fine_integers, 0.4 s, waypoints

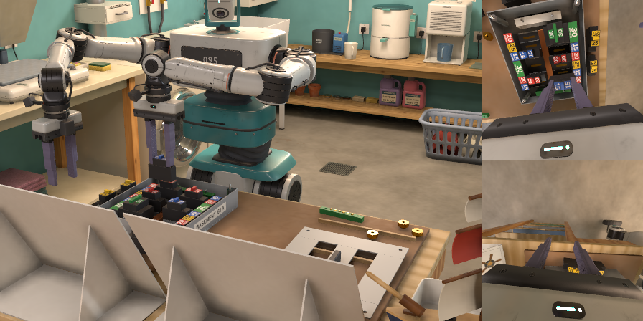R 581 -203 113, 0 0 -100, -100 8 0, 58. L 438 14 148, 0 1 -100, 0 -100 -1, 41. Base. Camera 1817 979 749, -83 -44 -34, -46 89 -1
58118,-20324,11289,21255,-23132,58,5815,43841,1440,14825,-31357,-69,-13,4115,0,0,0

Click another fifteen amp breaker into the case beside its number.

58100,-20331,11274,21250,-23131,62,5815,43892,1586,13220,-31398,-42,-28,3126,3,1,0
